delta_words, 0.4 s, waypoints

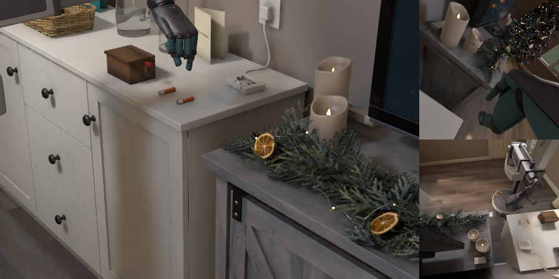R -57 545 1530, 0 100 -1, 63 -1 -77, 9, tips 15 28 122, 15 67 123, 7 36 86, -9 31 78, -18 32 70. Camera 698, 0 44 90, 100 -1 0

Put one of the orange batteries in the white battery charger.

R left 8 down 104 away 116 tipaway 0 close 1t500500500i500500500r500500499l501500500
